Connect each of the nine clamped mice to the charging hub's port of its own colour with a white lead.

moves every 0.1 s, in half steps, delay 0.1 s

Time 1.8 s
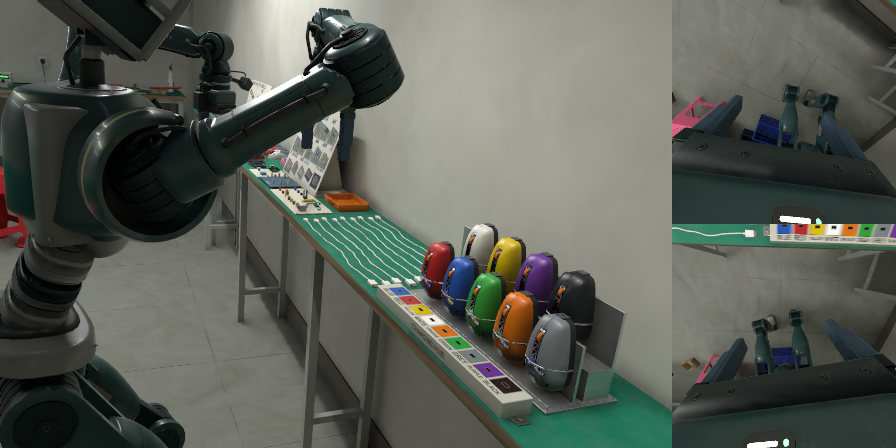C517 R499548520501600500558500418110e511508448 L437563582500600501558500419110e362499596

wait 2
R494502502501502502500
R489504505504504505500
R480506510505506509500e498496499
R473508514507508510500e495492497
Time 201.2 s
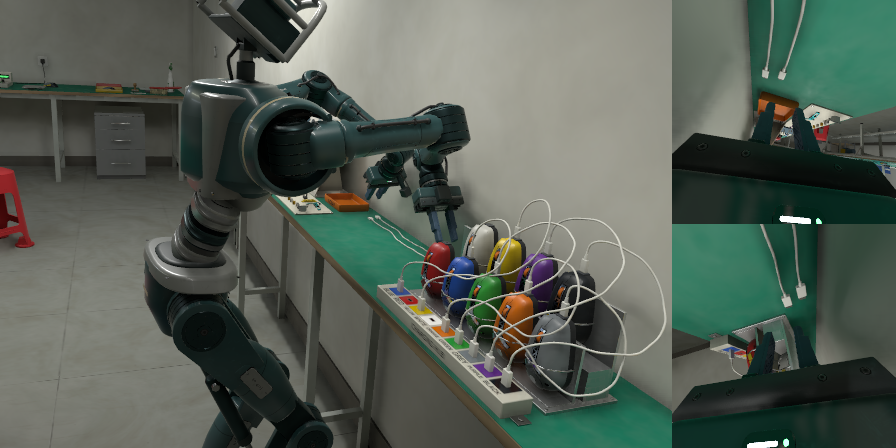C517 R574608584523578442595494529028e556538547 L533611687475573563409505458026e486533676

R509548489486490502500 L500540513502506506500e502542506
R505534490492494502500 L497526509501504504500
R504522493496496499500 L496516507501504502500
R501510496 L499508504
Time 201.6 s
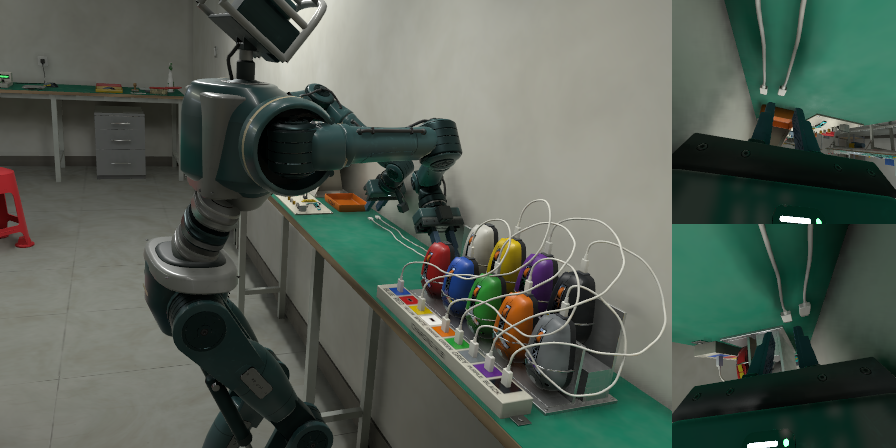C517 R576618582526571435593500536028e555546552 L533620690474571565407500463026e487541677

R499502498500500500500
hold
hold
hold
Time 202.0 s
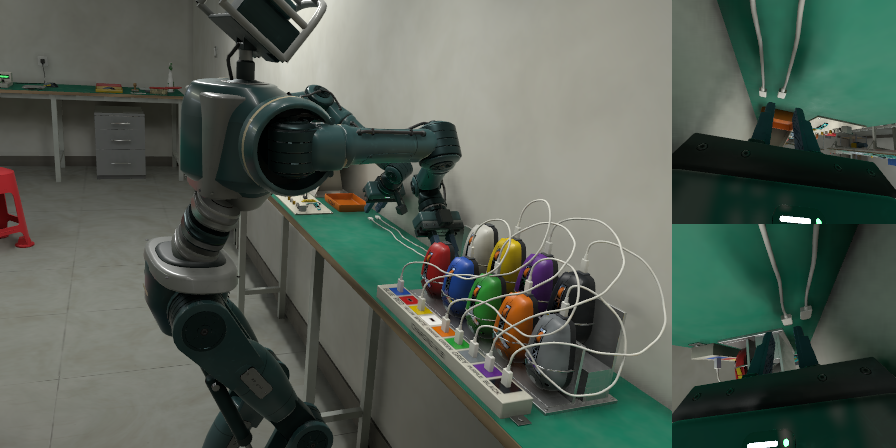C517 R576619582526571434593500537028e554546552 L533621691474571566407500464026e487542677

hold
hold
R499500498
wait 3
R503502497 L499504502
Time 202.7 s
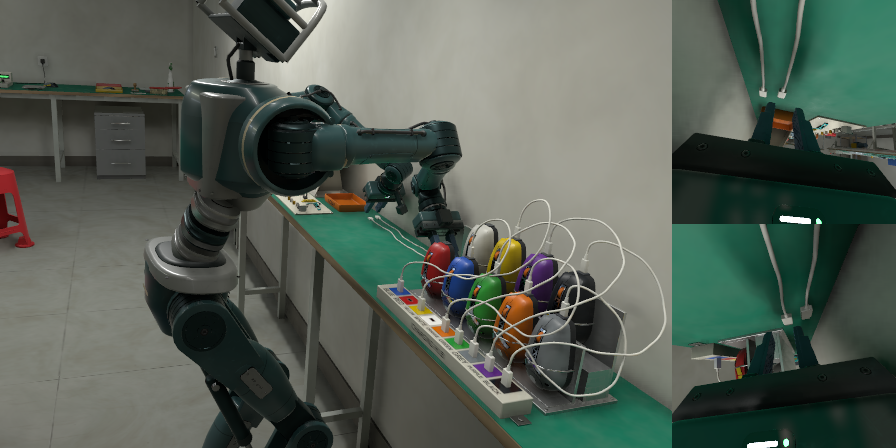C517 R576619581526571434593500537028e555546551 L533621690475571566407500464026e487541677

R506506492 L498508507
R509514487500502500500 L497516511
R509518483 L498520515
R510520485 L498522513
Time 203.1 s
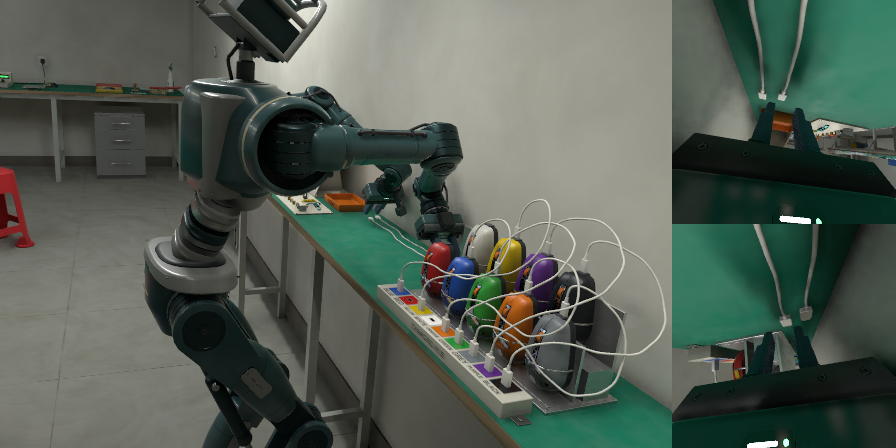C517 R578621580525571434593500536028e555547550 L532623692474571566407500464026e487542677

R507520488 L498520509501500502500e499522502
R504518493 L499518504e495524506
R503516495 L499516504e497518505
R501512498 L499510504e499510502
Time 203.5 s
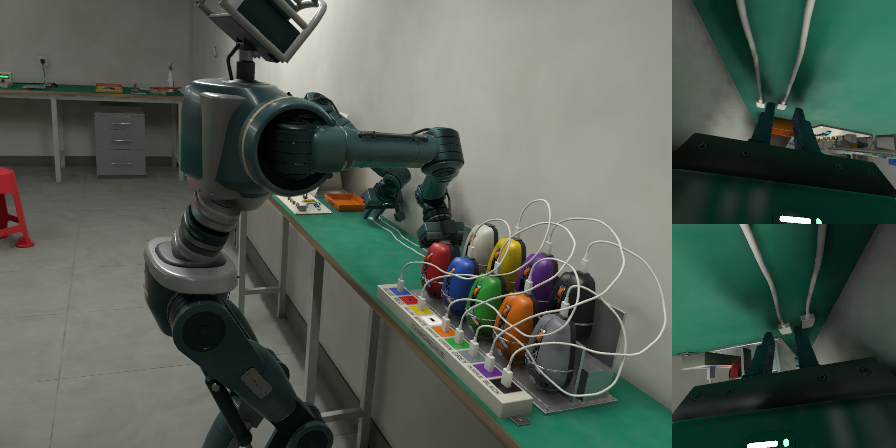C517 R579625577525571434593500536028e556549549 L532627694474571566407499464026e486547678

R499510498 L500508500e498506501
L500504500e496504501
hold
hold
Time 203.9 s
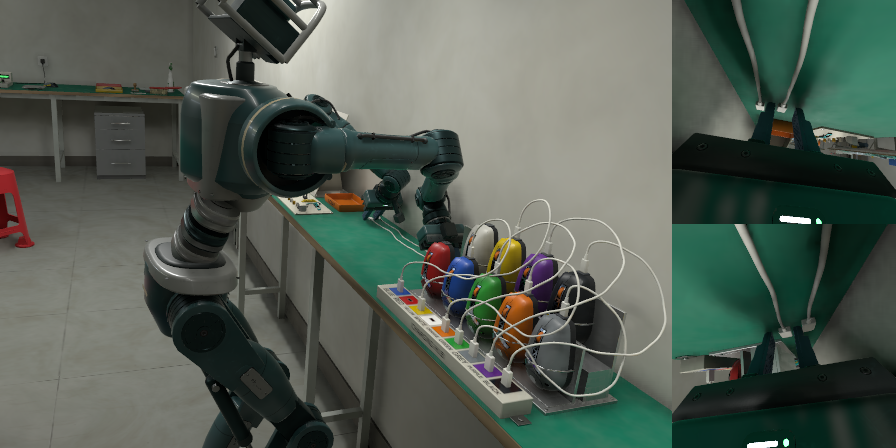C517 R579626577526571434593500536028e556550549 L532628694474570566407500464026e486548678

R499504498498500501472 L500504500500500500474
hold
hold
hold
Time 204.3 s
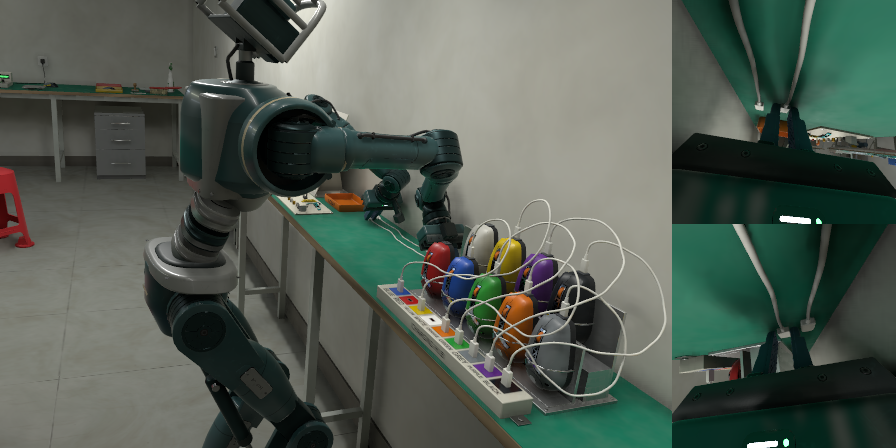C517 R579626577526570434593499536016e556550549 L532628694474570566407499464012e486548678

hold
L501504502499502498500
hold
hold
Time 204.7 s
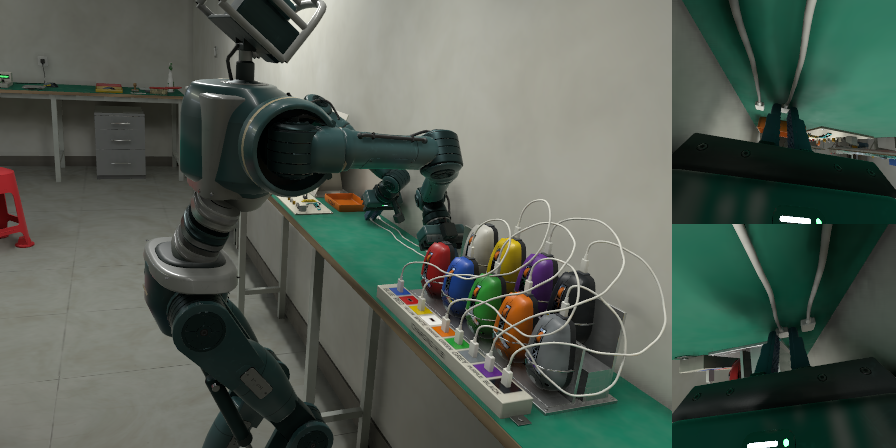C517 R579626577526570434593499536015e556550549 L532628694474570566407500464011e486548678

R498496501501502502500 L500496500
R496488501502502501500 L501488498499498498500
R497472503504502501500 L500470494499496496500
R493458504506504498500 L498458488499496496500
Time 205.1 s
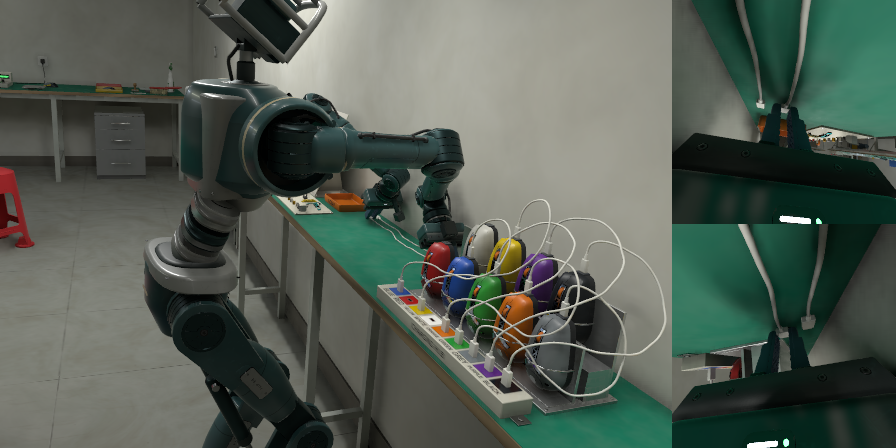C517 R579624577525571434594500535015e556550549 L532626694475571566407501463011e485547678

R490446503510506497500e507458481 L498446480498492492500
R487442498515508495500e509448468 L500442471496488487500
R487440491522514496500 L501436460496484480500
R483442486525516495500 L502436451493480477500
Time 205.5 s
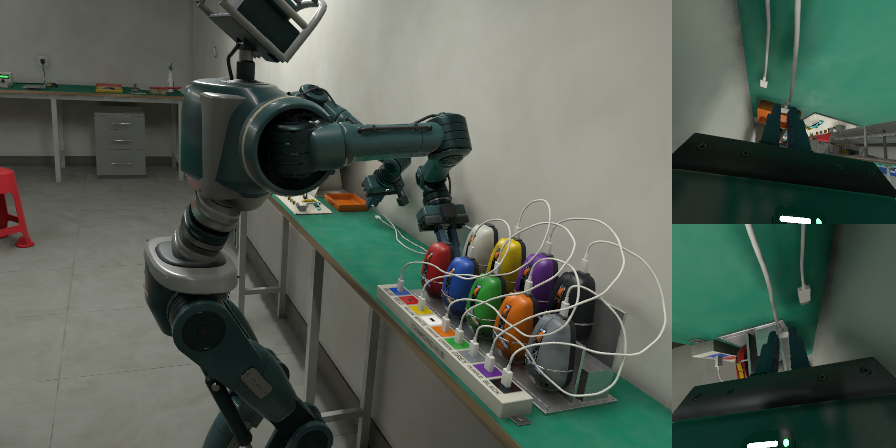C517 R576613577524576440595494531015e557541544 L532615689476574563410507458011e483541680

R482442482529518493500 L504436444493476475500
R482444480531520493500 L504436443492474473500
R482442480533520492500 L504436443493474471500e490466501
R482442480533520492500 L504436443493476471500e491464498
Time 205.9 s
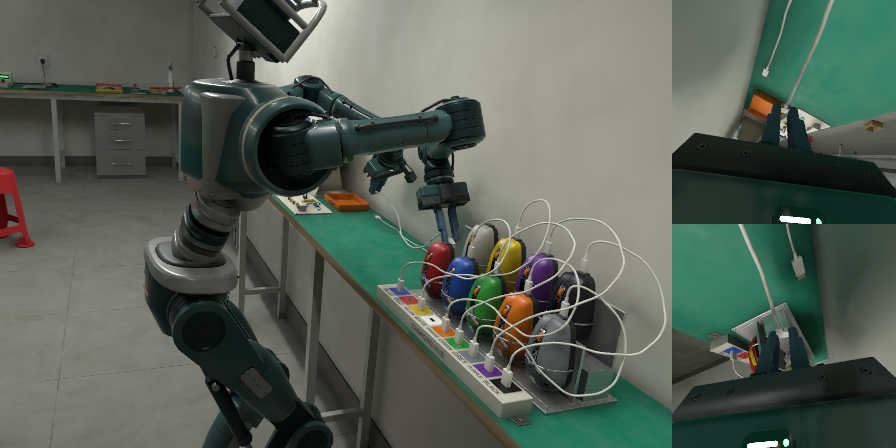C517 R573603574521585453597486518015e560532529 L533603679480580557419519444011e480535681

R482442480533520492500 L503436441492476473500
R484444482531520493500 L506438442492476473500
R485446484531520493500 L508440443491474471500e495456489
R487448483533520492500 L511444445493474471500e497452484
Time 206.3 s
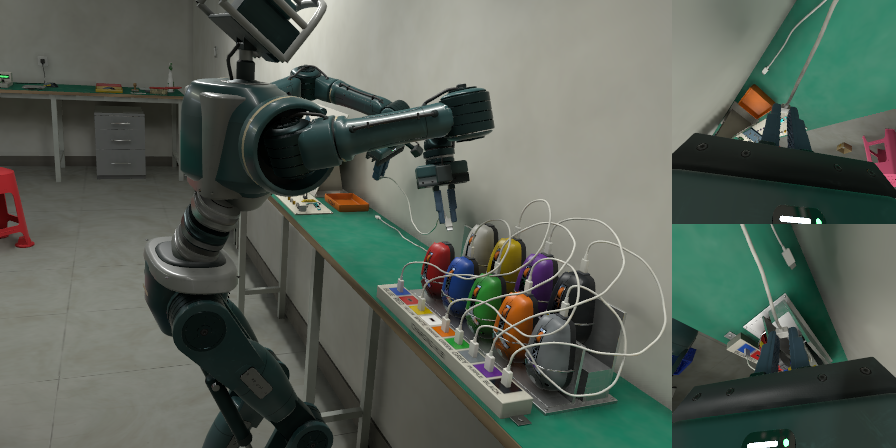C517 R569589570521594474597477497015e559526512 L534588666490587549438533429011e479529681

R491456484533518492500 L513452446494476473500e501462483
R496462487533518492500 L518458447491476471500
R500466487531520493500 L522462448491474471500
R500470487531520493500 L524464449491474471500
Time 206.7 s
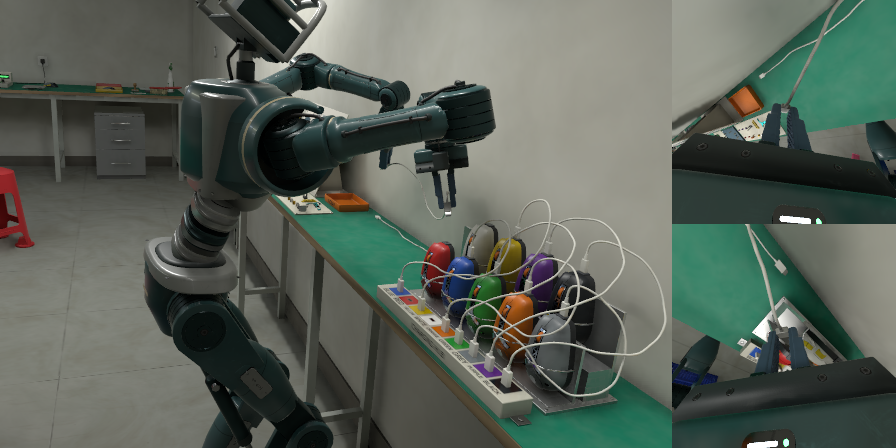C517 R567580567524597494594475478015e555524497 L538578655500590544460540418011e479521678

R501470489533520492500e475504437 L524466449493476471500
R501470489533518492500 L524466449493476471500
R503468489533518490500 L523466449493476471500
R502470487531518491500 L523466451492476473500
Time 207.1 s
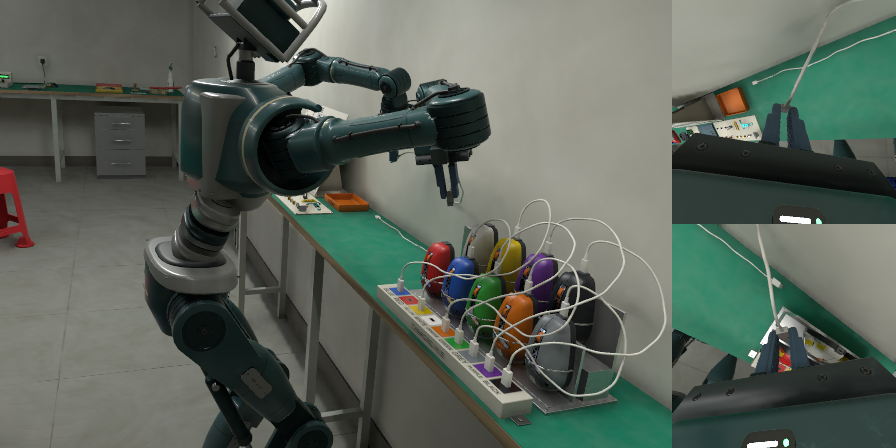C517 R567573564530595513589478460015e550526484 L543571644512591540485542410011e481517674

R503472489529518493500 L522468456493478475500
R502476491525514495500 L518474463493482477500
R502484493518510497500 L513480473497488482500
R501488496512506497500 L509488483499492490500
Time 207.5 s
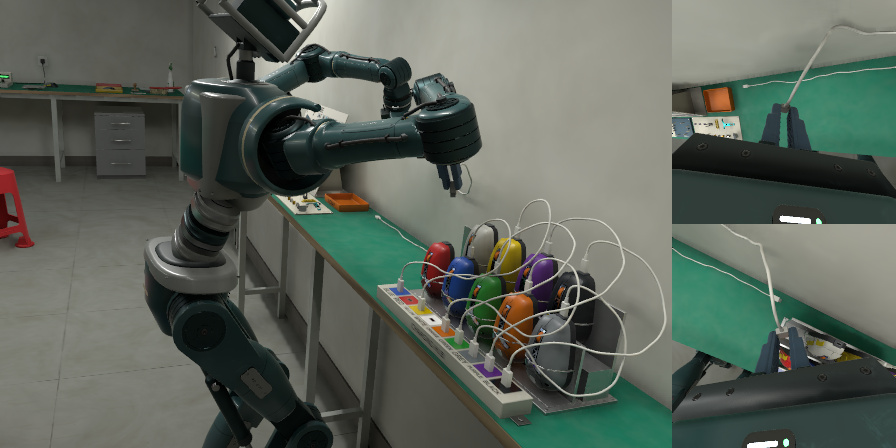C517 R568568562537589528582483446015e545529473 L547565635522590539505538408011e484515670

R501494498506504498500 L506494492499496496500
hold
hold
hold
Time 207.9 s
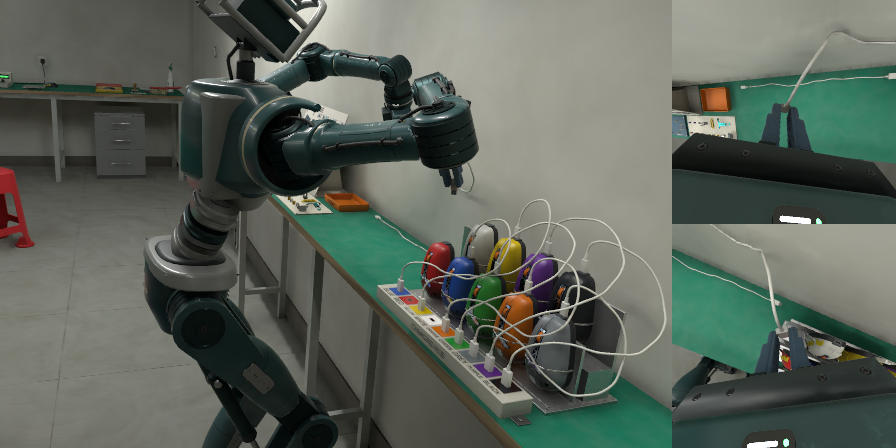C517 R568567561538587530581484443015e543530471 L548563634524589539509538408011e485514668

B499499499
B496496494
B490490484
B483483473
B475476462
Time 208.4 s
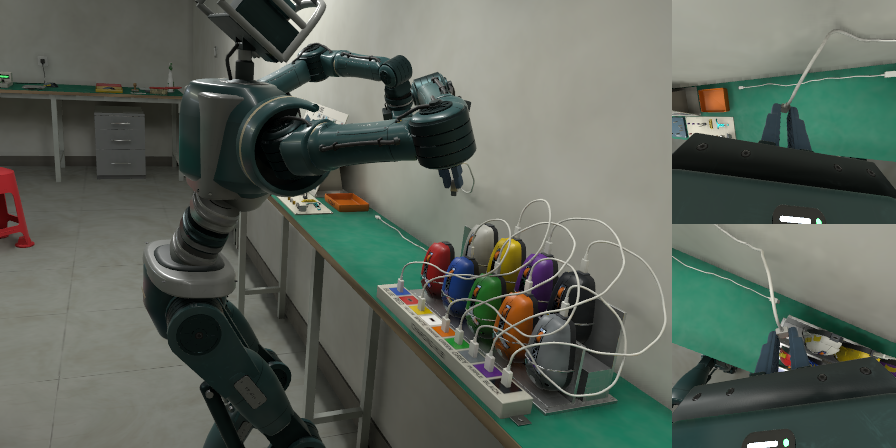C517 R567567557539588529580484442015e541530467 L549564630524589538507537408011e486514665

B470472455
B466469449
B464467446
B464467445
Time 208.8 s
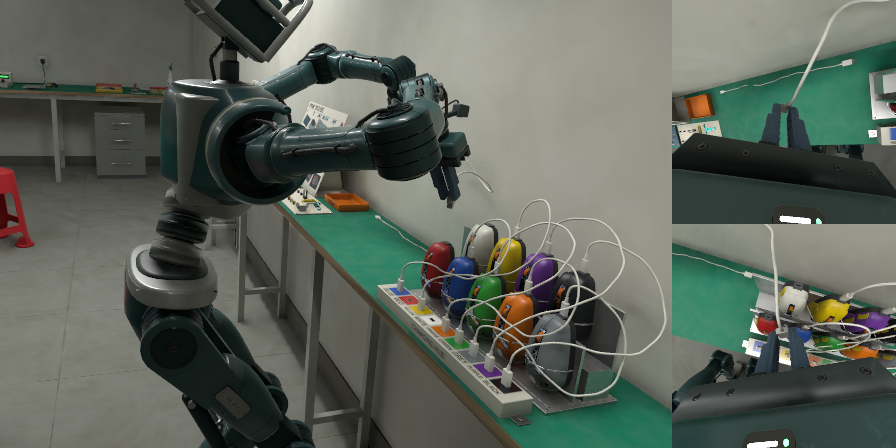C517 R560567527542587524572484433015e522530441 L550563602529589535495538408011e492514645

B466468448
B470471453
B475476461
B480482469
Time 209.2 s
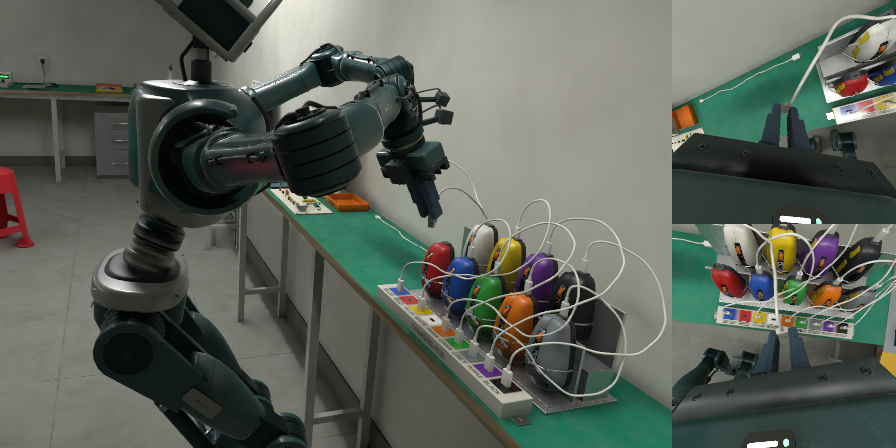C517 R545567492545587518561484422015e496530413 L547563568534589531482538409011e497514619

B488489481
hold
hold
hold
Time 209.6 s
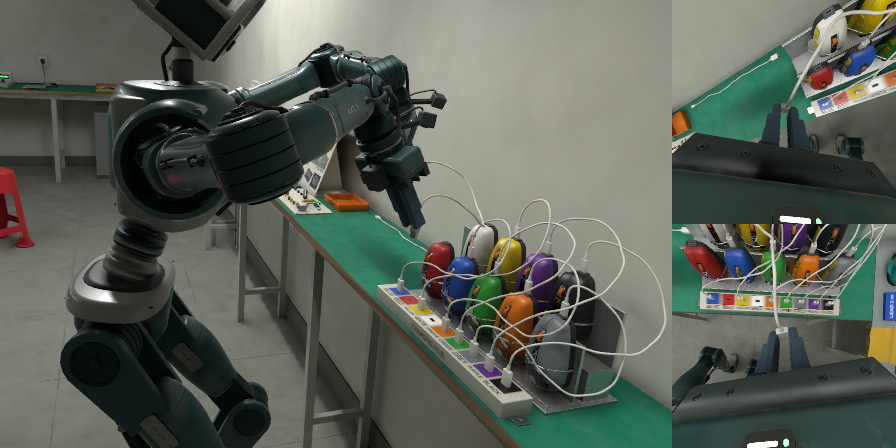C517 R538567479546587515556484419015e483530403 L544563554536589528476538411011e497514608

hold
hold
hold
hold
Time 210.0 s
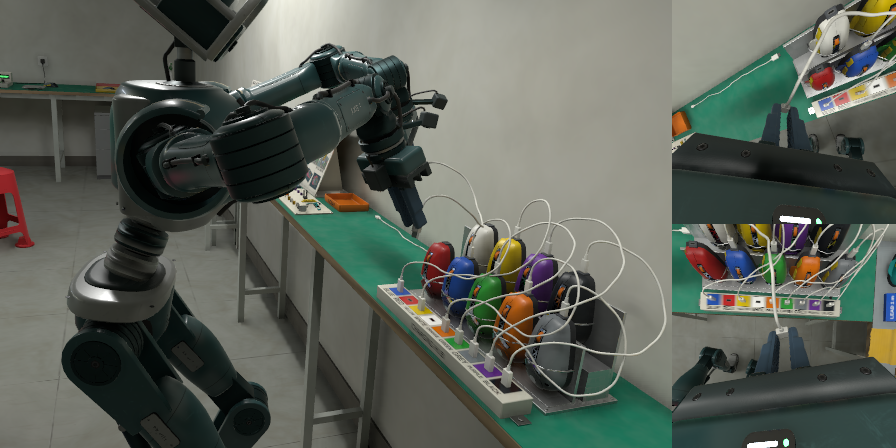C517 R538567480546587515556484419015e484530404 L545563555536589528476538411011e497514609

hold
R501502498 L505500496499498498500
R503506495502502499500 L514502492496494495500
R506512492505504496500 L527502486493490490500
R507516489507504496500 L536502481489486484500
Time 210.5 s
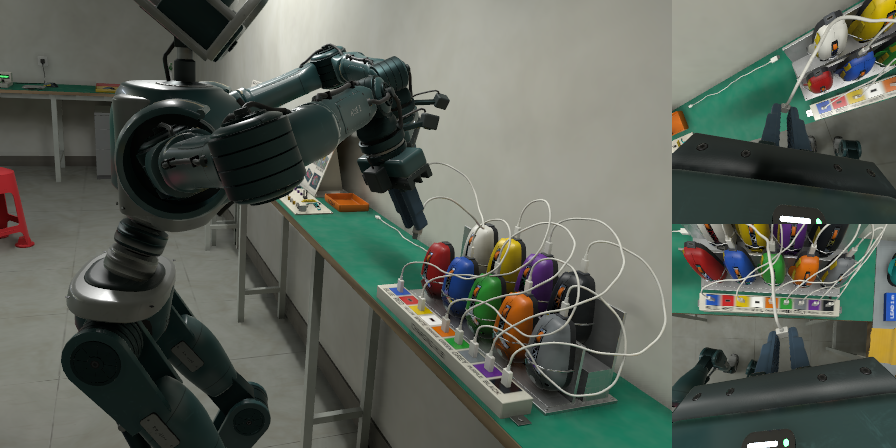C517 R539568479547587515555485418015e484531403 L547564554537589528479537409011e498514608

R511518486508506493500 L545502476486482481500
R514520483508506493500 L552504472485480477500
R515522481510508493500 L556504471484478475500
R513522481510508493500 L555504469484478475500
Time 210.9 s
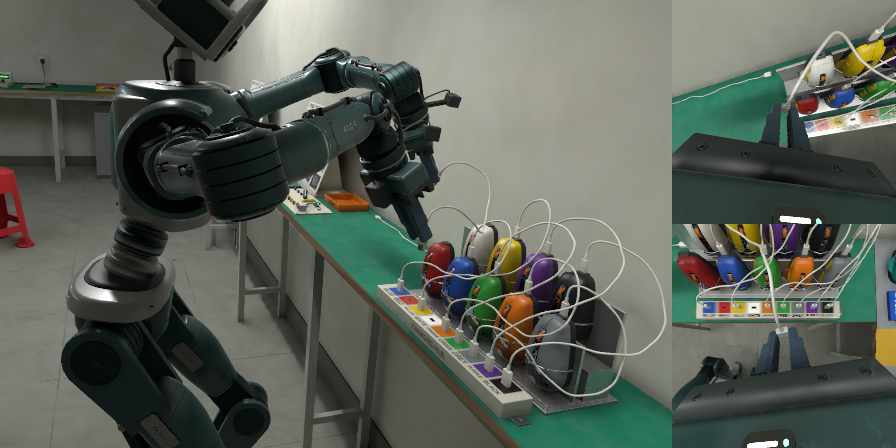C517 R541572476551584518552487415015e480535400 L557564549546585525497530405011e500516604

R511524482510508493500 L555502469484478475500
R514522483508506493500 L554502471485478477500e511508466
R514522483508506493500 L554502471485480477500e511510466
R513522481510508493500 L553504474484480475500e511512466
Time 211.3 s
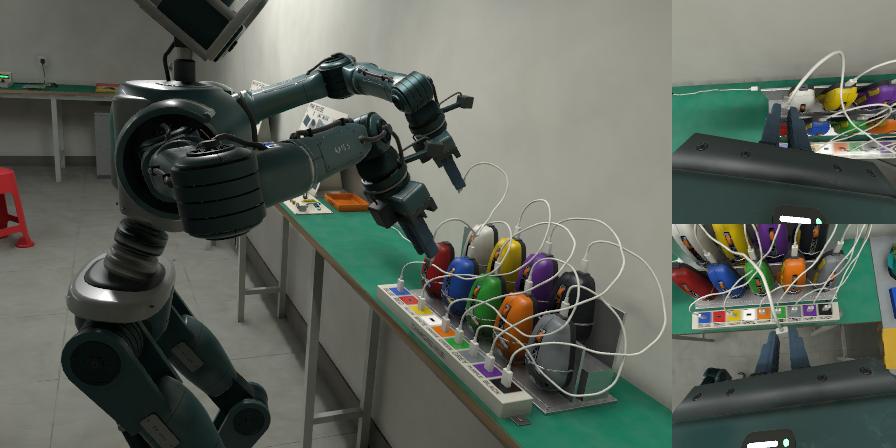C517 R544576472556580521547491412015e475539397 L568565543555580525517518403011e503518597

R513524481510508493500 L552514478485480477500e512520469
R513522481510508493500 L550522485485480479500e511522474
R514522483510506493500 L542532494489484483500
R511522482510506493500 L532538501492490488500
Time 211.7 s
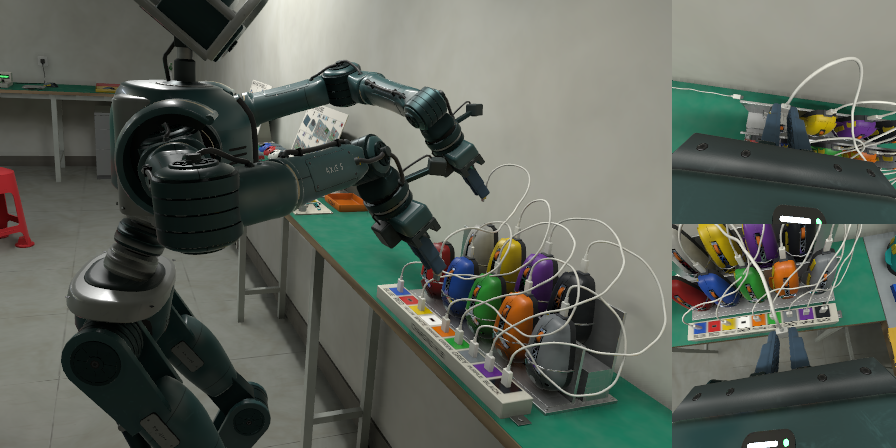C517 R547580469561576523542495409015e470543395 L577568539563574525531506405011e505522590

R512520484509506495500 L520534503496494493500
R511516486507506496500 L511530503497498497500
R507512489505504496500 L507522502
R504508493503504497500 L503514503
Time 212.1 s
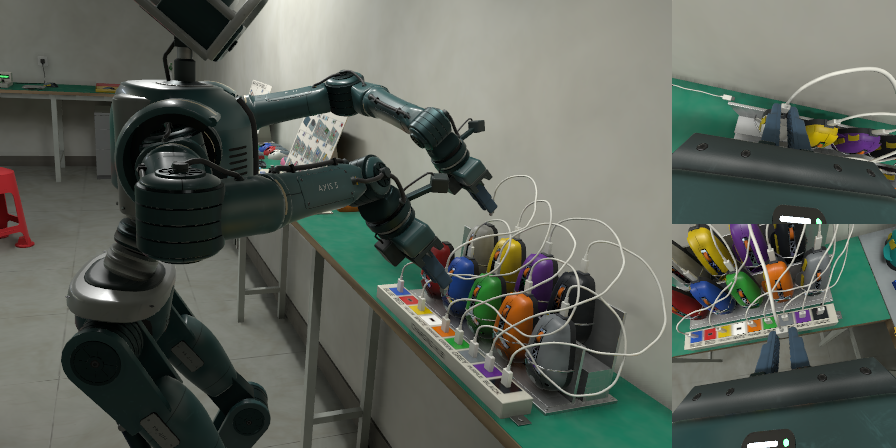C517 R549585465565572526537499407015e466545394 L582576539566571526536500407011e507527589

hold
hold
hold
L500500500500498500500
hold
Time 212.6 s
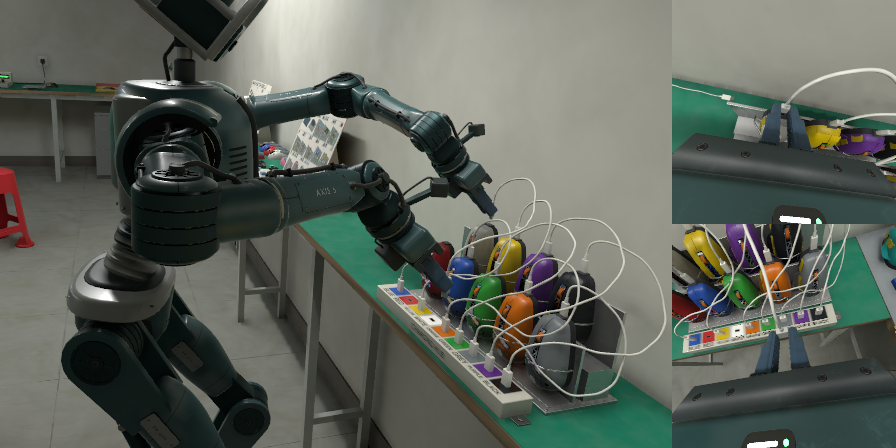C517 R550586465566571526536500407015e465545394 L583577540566571525536500407011e507528589

R502500501 L499500498
hold
R501500502
hold
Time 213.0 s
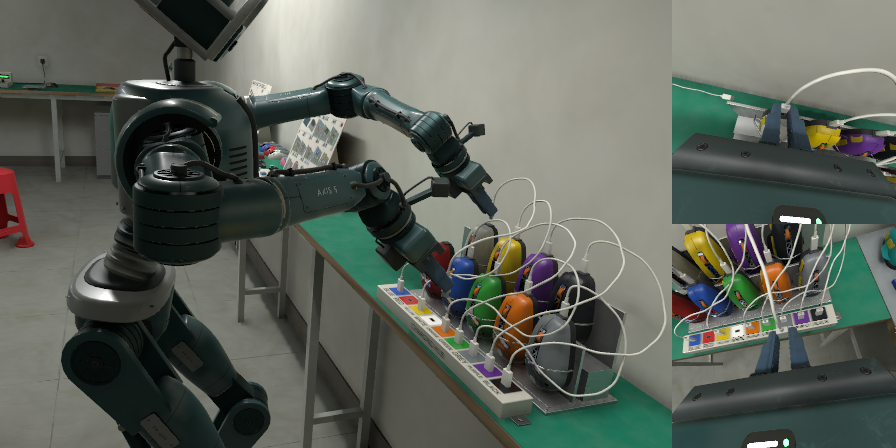C517 R550586465566571526536500407015e466545394 L583577539566571526537500407011e507528589

hold
L500502500
hold
L498506501500502500500
L498508501
L498512501
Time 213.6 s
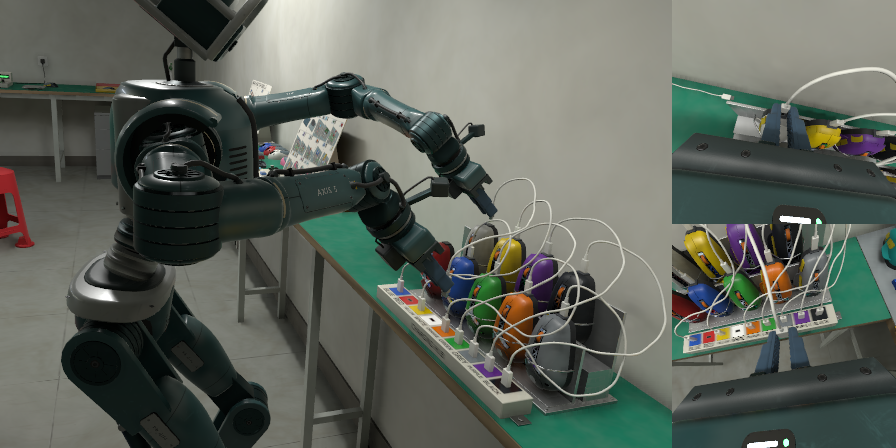C517 R550586465566571526536500407015e466545394 L582577539566571526536500407011e508528589

L500516500
L500518500
L498518501
L498522501
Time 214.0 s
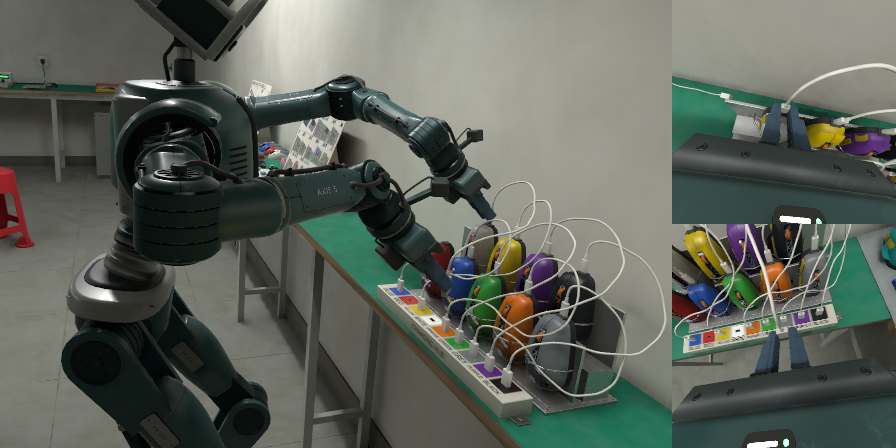C517 R550586465566571526536500407015e466545394 L582580539566570526536500407011e508529589

L498526501
L498526499
hold
L498514501e499498498
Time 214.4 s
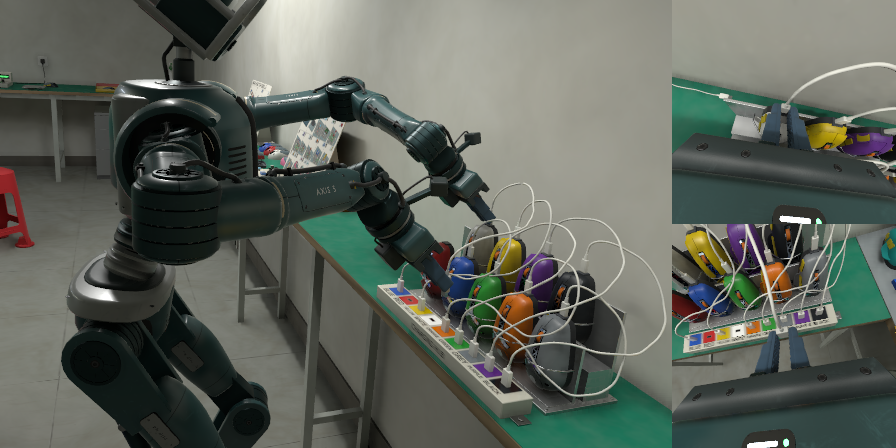C517 R550586465566571526536500407015e466545394 L582581539568569526536499407011e508530589

L500506500
L500502500
L500496500
hold
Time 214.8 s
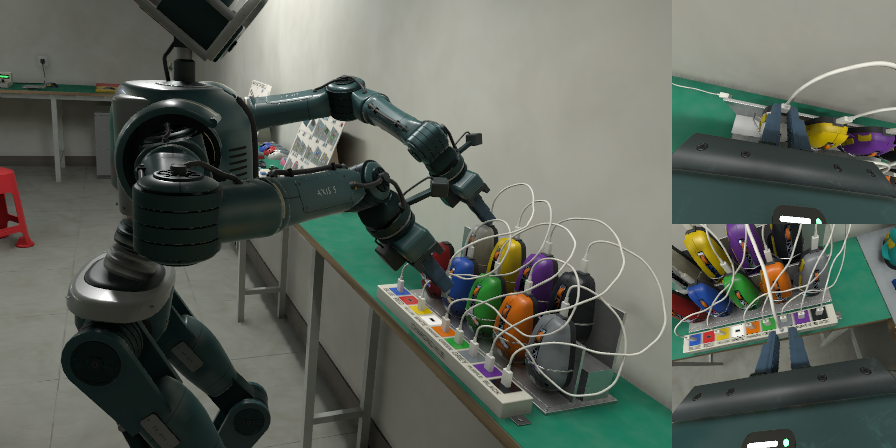C517 R550586465566571526536500407015e466546394 L582581539566570526536500407011e508529589

hold
hold
L500496500499500498515
hold
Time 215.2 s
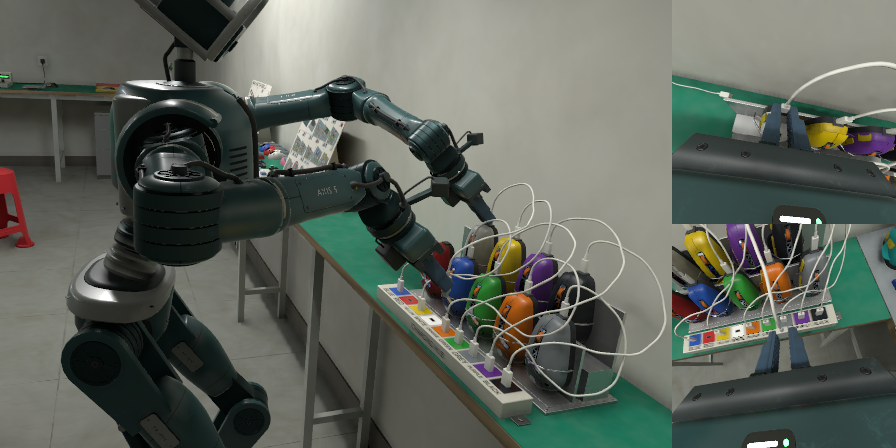C517 R550586465566571526536500407015e466546394 L582581539566571525536500407011e508529589

hold
hold
L498498499
L491492497
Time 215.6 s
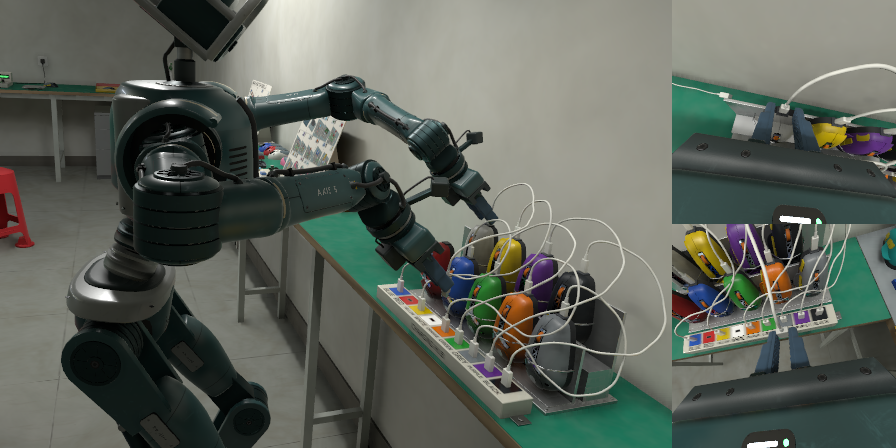C517 R550586465566571526536500407015e466545394 L582580539566571525536499407026e508529589

L482482495501500502500
L472472496
R500502506 L459466504503504503500
R497508518 L449464517506508507500
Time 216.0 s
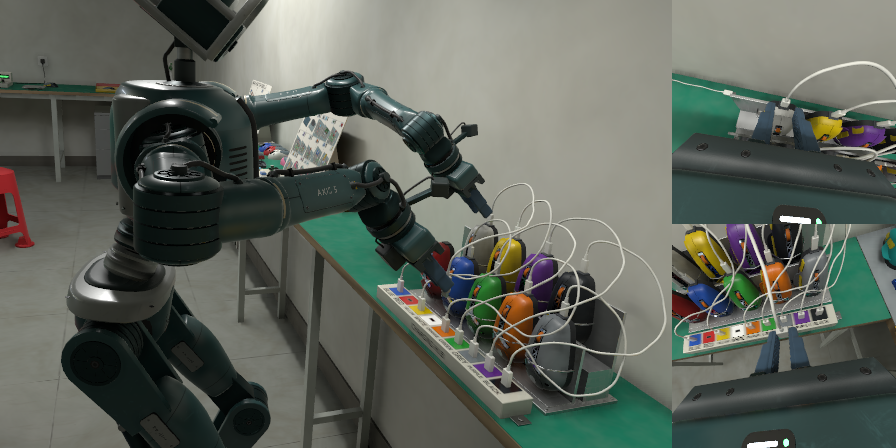C517 R550586465566571526536500407015e466545394 L578576538566571525536500407026e507527590

R496516535 L442468538508512512500e480464552
R493522552 L439474560511514517500
R491528567 L435478578515518521500
R489532576 L436482586515522523500
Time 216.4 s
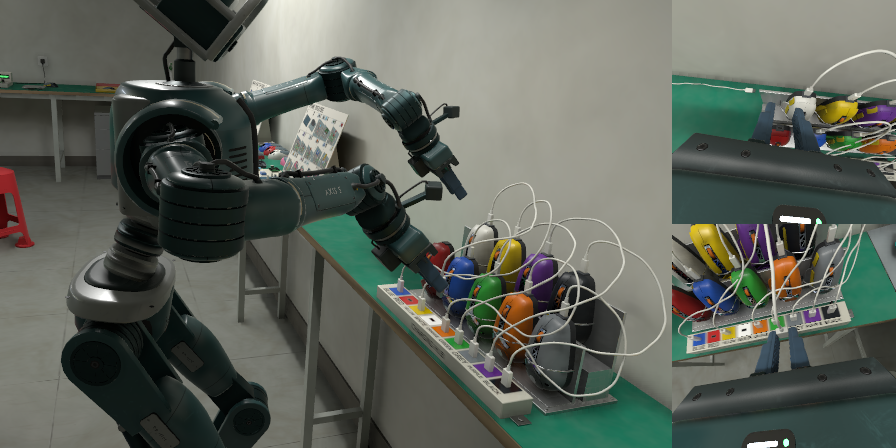C517 R549589472566571526536500407015e471545396 L567570545562574524528507404026e503520601

R490536580e583494542 L435482590516522525500e454482591
R489536583e588496551 L434482593516522525500e448484586
R494536579e586504556 L434484593516522525500e443488584
R501538575e578512560 L433484591516522525500
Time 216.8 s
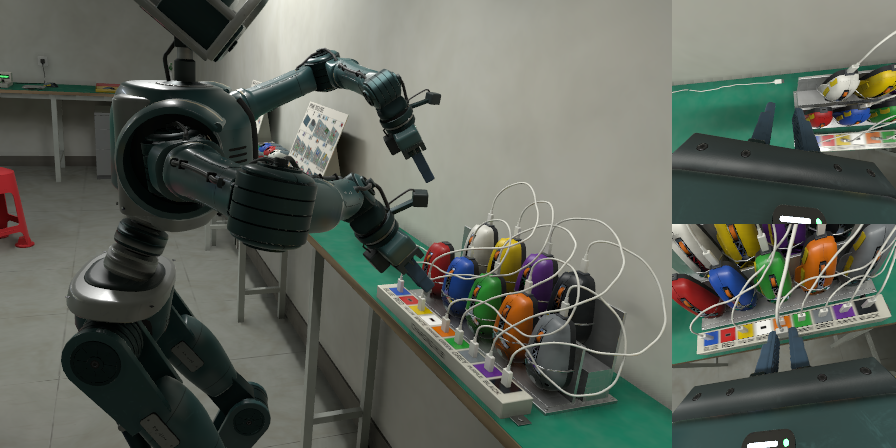C517 R547597490566571526536500407015e488544404 L552565566553582523508522403026e494516619

R513536565 L433482591516522525500
R524538553 L432480593518522524500
R531536541 L434482593518522524500
R531536528 L435482590516522525500
